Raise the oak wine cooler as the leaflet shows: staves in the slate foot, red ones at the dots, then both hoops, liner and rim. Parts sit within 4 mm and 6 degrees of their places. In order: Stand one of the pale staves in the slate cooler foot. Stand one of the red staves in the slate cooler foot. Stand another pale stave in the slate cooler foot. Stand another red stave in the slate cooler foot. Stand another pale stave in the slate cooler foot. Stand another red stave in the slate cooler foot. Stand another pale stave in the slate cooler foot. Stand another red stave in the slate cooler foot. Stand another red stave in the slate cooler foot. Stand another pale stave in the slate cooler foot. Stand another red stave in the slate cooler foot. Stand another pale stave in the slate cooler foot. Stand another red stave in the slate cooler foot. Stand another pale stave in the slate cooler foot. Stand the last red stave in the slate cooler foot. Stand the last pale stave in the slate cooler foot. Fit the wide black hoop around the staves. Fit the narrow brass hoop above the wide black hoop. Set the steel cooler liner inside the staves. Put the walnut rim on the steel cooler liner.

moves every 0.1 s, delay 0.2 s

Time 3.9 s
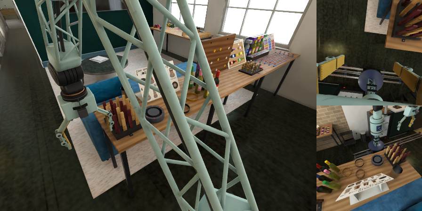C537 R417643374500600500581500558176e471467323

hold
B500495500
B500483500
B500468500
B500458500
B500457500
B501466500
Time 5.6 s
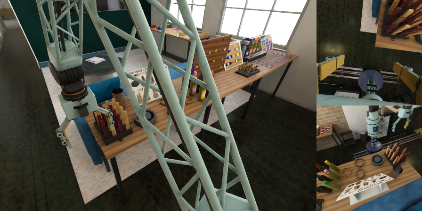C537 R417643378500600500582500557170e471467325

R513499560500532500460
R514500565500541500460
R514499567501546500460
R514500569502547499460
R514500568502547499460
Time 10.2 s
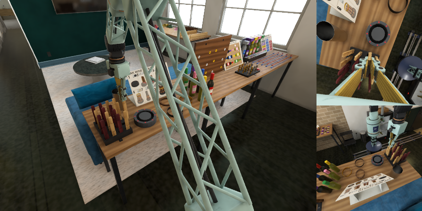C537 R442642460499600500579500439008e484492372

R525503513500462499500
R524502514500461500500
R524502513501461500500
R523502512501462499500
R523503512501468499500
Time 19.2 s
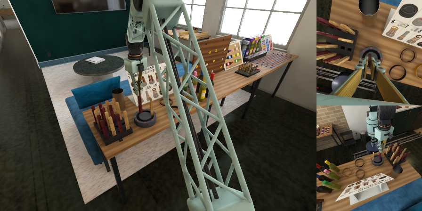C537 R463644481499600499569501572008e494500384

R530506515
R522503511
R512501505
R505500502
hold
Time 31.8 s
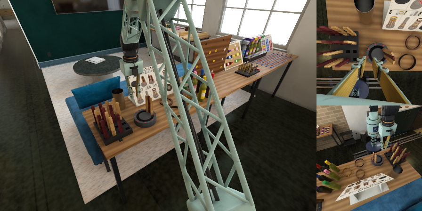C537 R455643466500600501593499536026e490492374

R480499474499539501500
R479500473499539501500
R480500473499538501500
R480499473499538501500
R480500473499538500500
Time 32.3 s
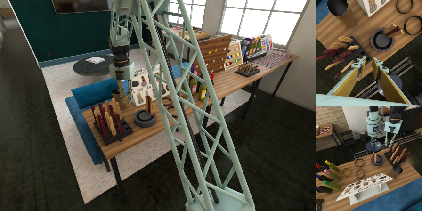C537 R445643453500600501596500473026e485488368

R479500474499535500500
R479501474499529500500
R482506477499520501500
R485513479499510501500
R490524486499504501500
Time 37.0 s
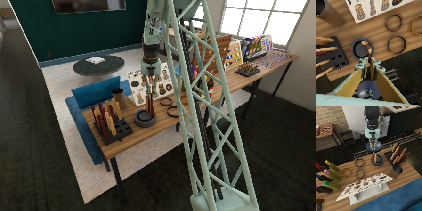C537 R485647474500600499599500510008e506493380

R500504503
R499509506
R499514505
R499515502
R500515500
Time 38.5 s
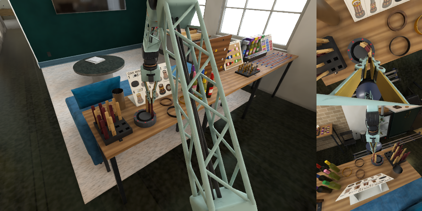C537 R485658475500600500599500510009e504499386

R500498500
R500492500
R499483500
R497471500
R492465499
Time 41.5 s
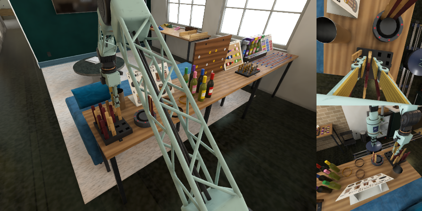C537 R423659467500600500559500419019e470508381

hold
R500498500
R500492500
R500482500
R500468500
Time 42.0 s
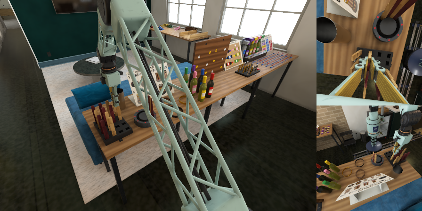C537 R423659467500600500559500419008e470508381

R502460500
R509465500499499500500
R520478500499497500500
R535492500499490500500
R548500500500482500500
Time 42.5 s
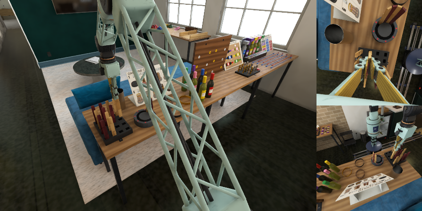C537 R427642467500600500561500420008e475500375

R558503501500475500500
R563504500499472499500
R563504500499472498500
R558504500500474498500
R550504501500481498500
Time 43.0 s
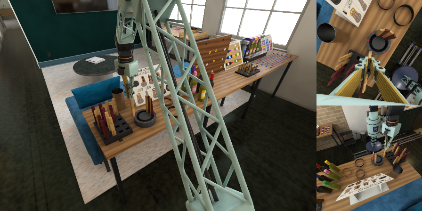C537 R456643467498600500588501453008e491492375

R544503502500488498500
R539505504
R535506505
R526505505
R517503504
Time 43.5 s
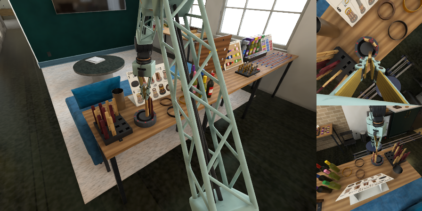C537 R477645468499600500596501471008e501490376

R507501502500500499500
hold
hold
hold
R501504502
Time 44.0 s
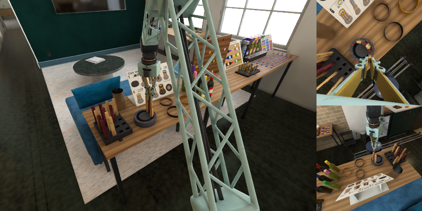C537 R483647469500600500596500471008e505491378

R502509504
R502514504
R501515502
R500516500
R500516499
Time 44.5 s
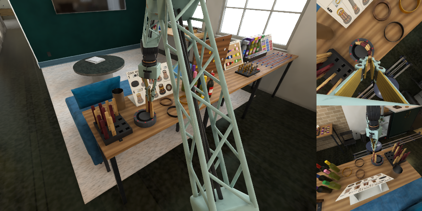C537 R484651470500600499596500471008e505493380

R500514500
R500510500
R500506500
hold
hold
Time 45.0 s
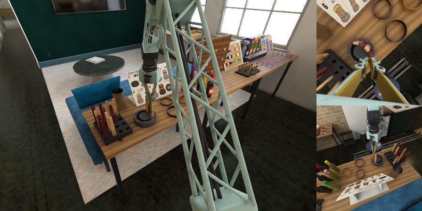C537 R484658470500600500596500471008e504496383

hold
R500502500500499500517
hold
R500501500500500500500
hold
hold
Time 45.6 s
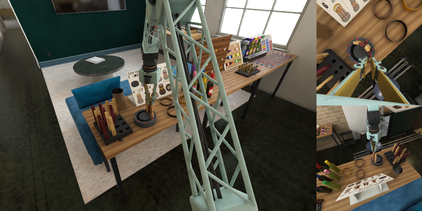C537 R484658470500600500596500472020e504496383

hold
R500496500
R500488500
R498477500
R496466500
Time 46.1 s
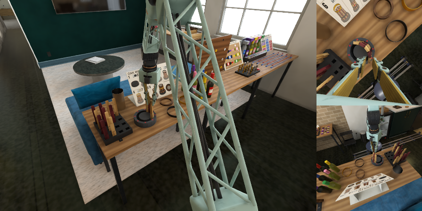C537 R484658470500600500596500472026e504496383

R486467498500501500500
R472478496500504500500
R456491495499509499500
R444499493499515499500
R437501492500520500500
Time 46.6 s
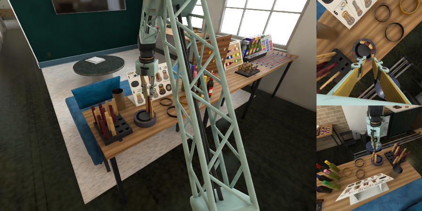C537 R478644470499600501595501469026e502490376

R434500491500522501500
R434500491500523501500
R434500492500523501500
R438501492500520501500
R442501493500517502500
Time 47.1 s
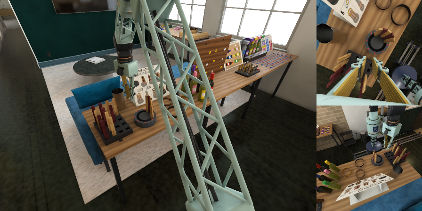C537 R443643465501600500576499435026e481496374

R452506494500512502500
R463515496500507502500
R477525497
R490533499
R498533500
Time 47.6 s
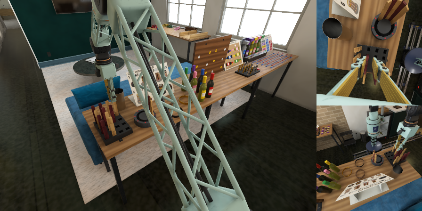C537 R419646462502600500559499420026e469502374

R501525500
R501513500501500501500
hold
hold
hold
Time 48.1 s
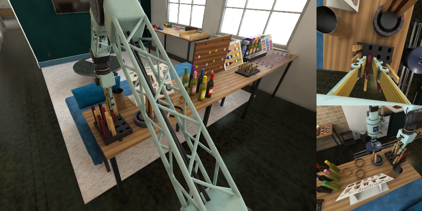C537 R416659462500600500559500419026e465508378

R500500500500500500474
hold
hold
hold
hold
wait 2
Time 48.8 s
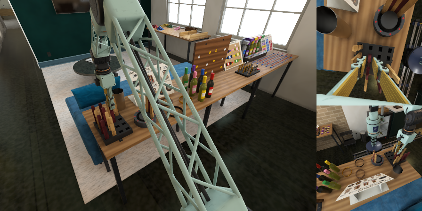C537 R416659462500600500559500419026e465508378

hold
R500498500
R500491500
R500481500
R500467500
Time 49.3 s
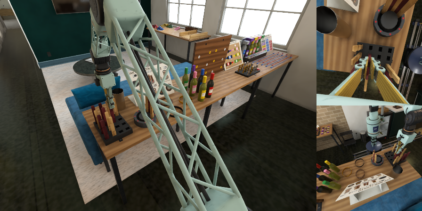C537 R416659462500600500559500419008e466508378

R501460501
R506466502499498500500
R510479506499494500500
R515493508499482500500
R517499509500469500500
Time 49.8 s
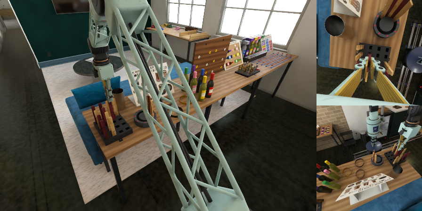C537 R418643463500600500561500421008e470500373

R518501509500462500500
R516501508500461500500
R515502507500461499500
R515502507501460499500
R515501508501460499500
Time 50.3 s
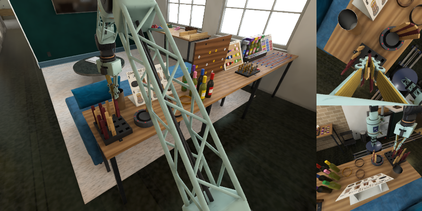C537 R425642466499600500592500461008e474500375

R514501508500461500500
R514501507500460500500
R514502507500460500500
R515501507500460500500
R515502508500460499500
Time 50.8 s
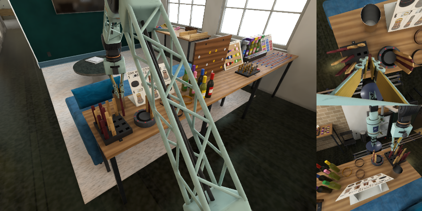C537 R433643470500600500595500532008e478500378

R514502508500460499500
R513501507500460500500
R514501507500460500500
R514501507501460500500
R515502508501463500500
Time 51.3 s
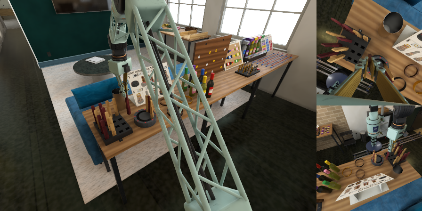C537 R441644475500600500543500590008e482501381

R516501509500468499500
R524503513500479499500
R532504518500491500500
R537504521
R537504522
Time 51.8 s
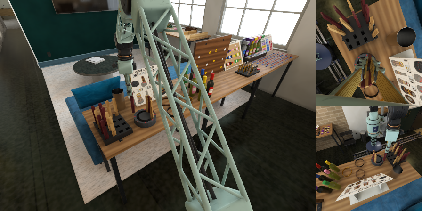C537 R449645479501600500492500600008e486502383

R530504518
R521502513501500499500
R511501506
hold
hold
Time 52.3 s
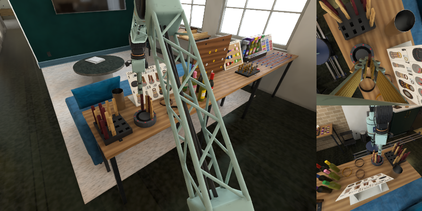C537 R465646488499600499490501600008e495506389

R499500500
hold
R502503501
R505507501
R505512501
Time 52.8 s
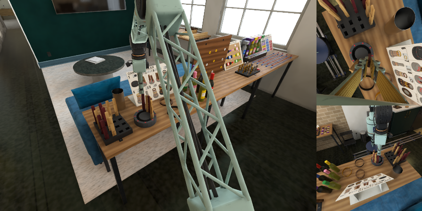C537 R466647489500600500490500600008e495506389

R502515500
R500516500500499500500
R499516500
R500514500
R500512500
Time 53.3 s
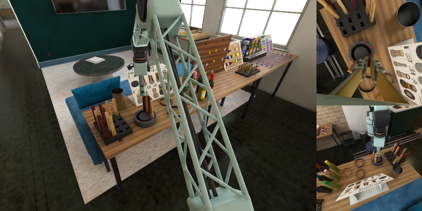C537 R468653489500600500490500599008e496509391

R500508500
hold
hold
R500501500500500500517
hold
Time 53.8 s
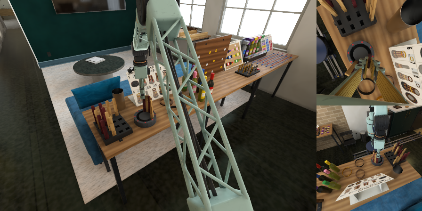C537 R468658489500600500489500599008e495511393

hold
hold
hold
hold
R500498500
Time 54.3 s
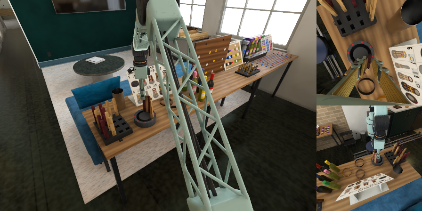C537 R468658489500600500489500599026e495511393

R500491500
R499481500
R496469500
R490466498
R478474497500497500500
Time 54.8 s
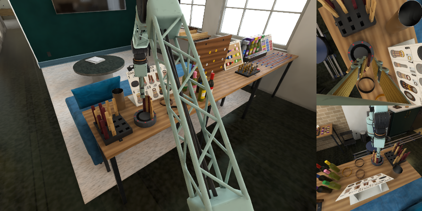C537 R467651489500600500489500599026e496508391

R465486494500492500500
R451497493499485499500
R442499491499479499500
R437501490500476500500
R439501490500477501500
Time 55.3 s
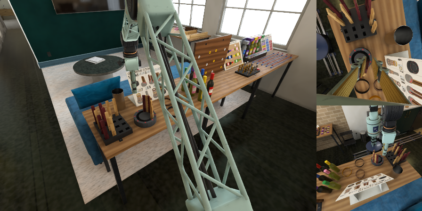C537 R448643486501600500470500595026e485507387

R444500491500480501500
R452505493500484501500
R463513494500491501500
R475522497500496502500
R488533499
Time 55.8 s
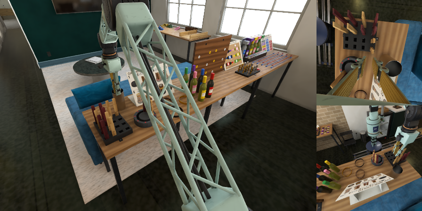C537 R422644482501600500442501582026e472513386

R497534500
R501526499
R501516500
hold
R500501501501500500500
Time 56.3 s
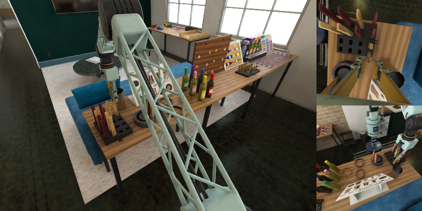C537 R418659481500600499441501581026e467521389

R500500500
hold
hold
R500500500500500500474
hold
hold
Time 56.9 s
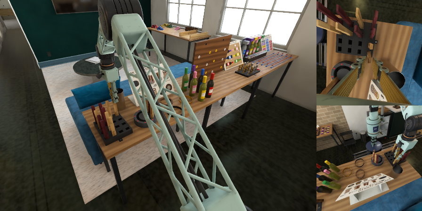C537 R418659482500600500441500581026e466521389

hold
hold
hold
hold
R500494500
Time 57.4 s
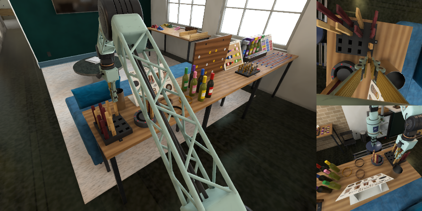C537 R418659482500600500441500581008e466521389

R500486500
R500473500
R500462500
R504463500499501500500
R508473501499502500500
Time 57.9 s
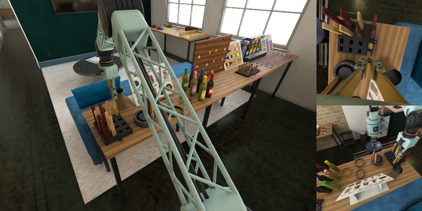C537 R418652481500600501441500581008e467518387

R512487501499511500500
R514495501500522500500
R515500501500533500500
R514501501500539500500
R513501500499542499500
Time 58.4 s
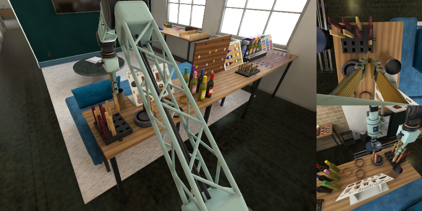C537 R423642482500600500460500592008e471512384

R513501500499543499500
R513501500500544499500
R514501500500544500500
R514501500500543500500
R513502501500543500500
